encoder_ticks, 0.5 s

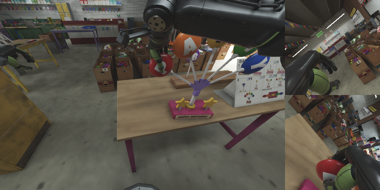R joints 127 16 -92 90 79 -90 52, 510 -30 297, 18 -30 -94, 96 25 10, 41, tips 15 16 124, 21 73 125, 4 72 126, -12 72 122, -28 70 110. L joints 47 95 -26 93 72 -35 22, 519 584 282, 63 14 -76, -75 -16 -65, 22, tips 16 -28 125, 24 -65 126, 6 -66 125, -10 -40 66, -21 -39 60. Torso joints 221. Base. Camera 106 9 461, 78 6 -63, 8 -100 0
3488,2233,1000,3074,2945,1021,2641,41,15,16,124,21,73,125,4,72,126,-12,72,122,-28,70,110,2579,3126,1747,3104,2866,1647,2293,22,16,-28,125,24,-65,126,6,-66,125,-10,-40,66,-21,-39,60,221,0,0,2048

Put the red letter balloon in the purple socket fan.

3487,2233,1000,3074,2945,1021,2641,65,15,6,124,21,86,125,4,86,126,-12,86,122,-28,86,110,2579,3125,1747,3104,2866,1647,2293,22,16,-28,124,24,-65,126,6,-66,125,-10,-40,66,-21,-39,60,221,0,0,2048
